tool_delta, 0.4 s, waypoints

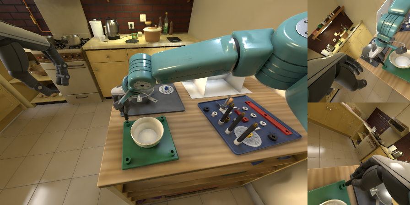R -120 317 308, -3 100 2, -74 -3 67, 6, tips 16 34 124, 25 54 126, 6 56 125. L -228 137 211, 0 100 0, -17 0 -98, 25, tips 15 -27 124, 23 -66 126, 6 -67 125. Base. Camera 1300, 0 67 74, 100 0 0

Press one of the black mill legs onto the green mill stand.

R501501504500500500494t502517494i498492497m500491495 L500500500500500500501t500500500i500500500m500500500 B500500500
